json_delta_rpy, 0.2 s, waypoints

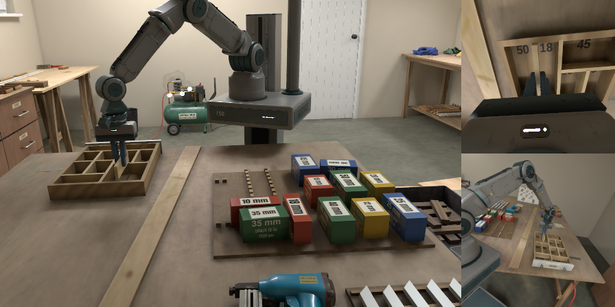R 635 -179 82, 0 0 -100, 45 -89 0, 8. Base. Camera 1479 575 485, -86 -39 -34, -41 91 -3

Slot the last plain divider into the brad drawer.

{"arm": {"position": {"x": 0.5, "y": 0.1, "z": -7.9}, "rotation": {"roll": -0.1, "pitch": 0.0, "yaw": -0.3}, "grip": 0.00}}
